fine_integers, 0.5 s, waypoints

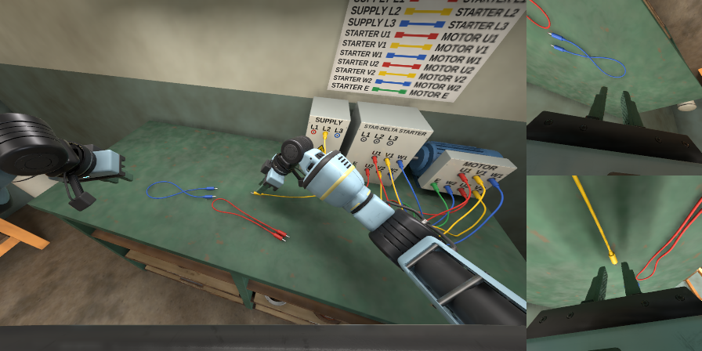R 587 7 867, 9 49 -87, -98 20 2, 26. L 499 377 1008, 49 9 -87, -20 98 -1, 25. Base. Head 0 46. Camera 178 0 1347, 70 0 -72, 0 -100 0
58685,692,86732,-17072,21048,4737,2640,49853,37740,100801,-2731,26054,602,2540,0,0,0,-5,8012

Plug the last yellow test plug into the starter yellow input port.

59004,1559,83706,-17507,20673,4924,2640,49873,37743,100813,-2732,26055,600,2540,10,-14,-3,1,8010
